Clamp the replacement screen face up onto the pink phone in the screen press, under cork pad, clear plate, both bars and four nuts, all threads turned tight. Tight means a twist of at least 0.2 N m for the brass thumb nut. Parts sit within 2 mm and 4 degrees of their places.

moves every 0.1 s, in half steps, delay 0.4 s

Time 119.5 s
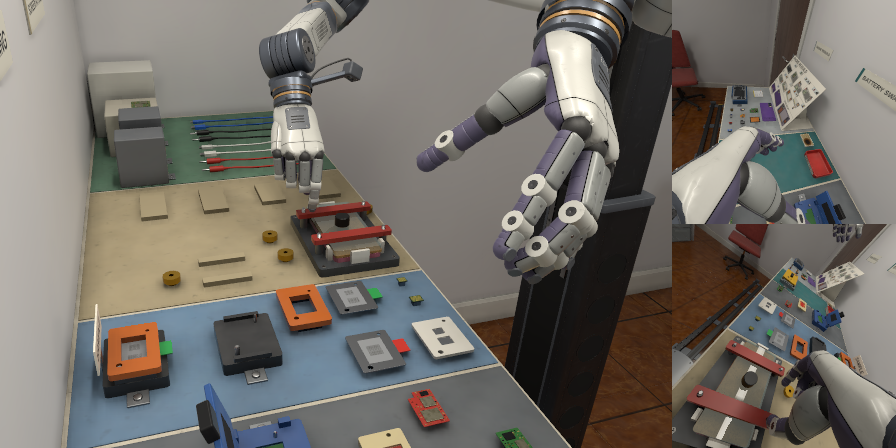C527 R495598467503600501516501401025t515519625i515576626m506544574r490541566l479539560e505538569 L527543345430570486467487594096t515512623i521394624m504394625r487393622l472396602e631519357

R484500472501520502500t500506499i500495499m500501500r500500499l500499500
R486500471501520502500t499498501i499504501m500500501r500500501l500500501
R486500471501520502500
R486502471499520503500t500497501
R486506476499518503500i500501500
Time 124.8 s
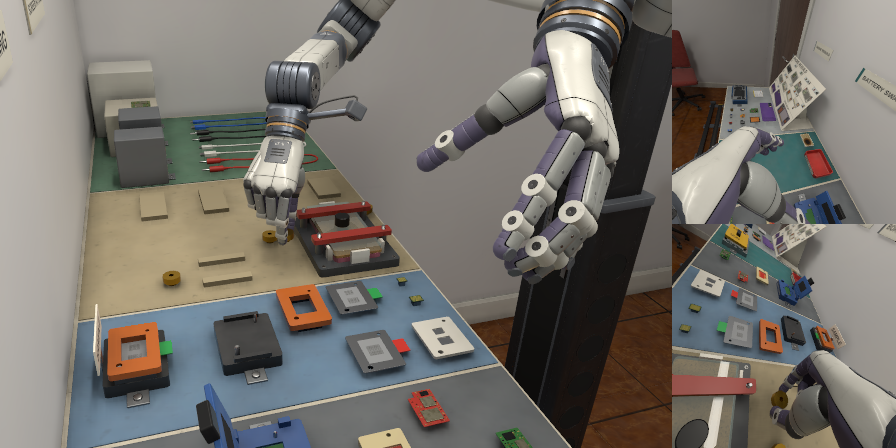C527 R487605452500600500479500402010t515530624i515563626m507545563r490542556l478542551e510549555 L527543345430570486467487594096t515512623i521394624m504394625r487393622l472396602e631519357

R541510498499512498500
R524516499
R511514499
R502508499
R500504500
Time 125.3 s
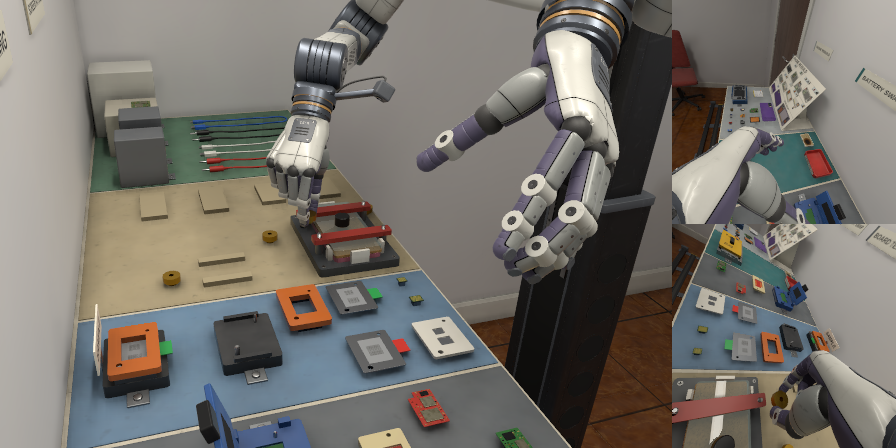C527 R496599451500600499471500404010t515530624i515563626m507545563r490542556l478542551e515552556 L527543345430570486467487594096t515512623i521394624m504394625r487393622l472396602e631519357

hold
hold
hold
R499502498503500501500
R498506496
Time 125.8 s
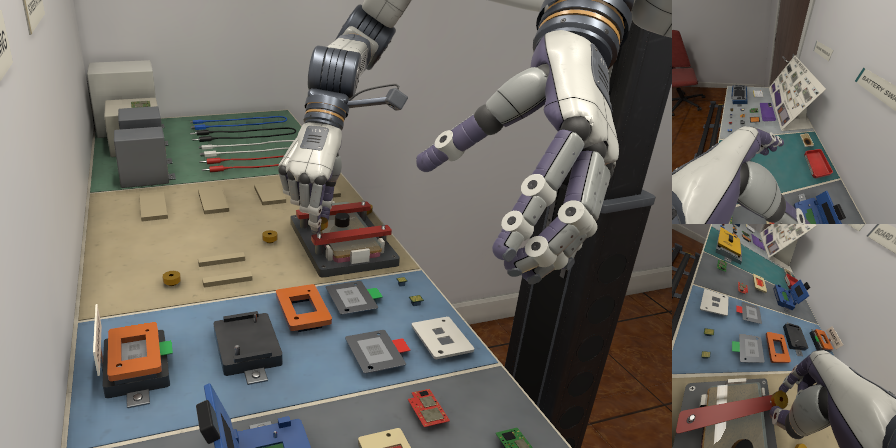C527 R499601451501600499468500405010t515530624i515563626m507545563r490542556l478542551e519554556 L527543345430570486467487594096t515512623i521394624m504394625r487393622l472396602e631519357

R500508496
R499510498
R500510500
R501510502
hold
R500504500
